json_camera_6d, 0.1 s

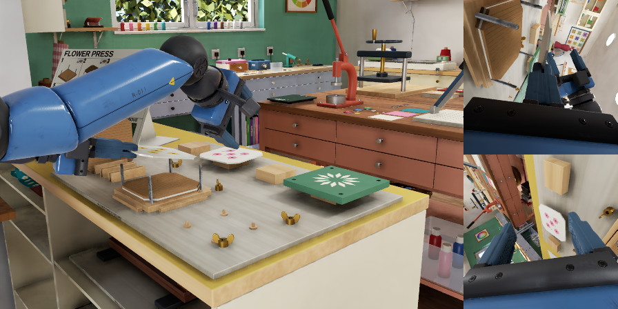R 14 -61 898, 39 36 85, -38 90 -21, 80. L -184 -7 848, 88 8 47, 15 -98 -12, 2. Base. Camera 1163, -2 -97 -25
{"right": {"position": [0.014, -0.061, 0.898], "rotation": [0.839, 0.237, -0.489, -0.376, 0.903, -0.207], "gripper": 0.080}, "left": {"position": [-0.184, -0.007, 0.848], "rotation": [-0.451, -0.174, 0.875, 0.154, -0.981, -0.116], "gripper": 0.002}, "base": [0.000, 0.000, 0.000]}

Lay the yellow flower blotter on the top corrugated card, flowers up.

{"right": {"position": [0.014, -0.061, 0.898], "rotation": [0.839, 0.237, -0.489, -0.376, 0.903, -0.207], "gripper": 0.080}, "left": {"position": [-0.183, -0.004, 0.850], "rotation": [-0.459, -0.173, 0.871, 0.153, -0.982, -0.114], "gripper": 0.000}, "base": [0.000, 0.000, 0.000]}
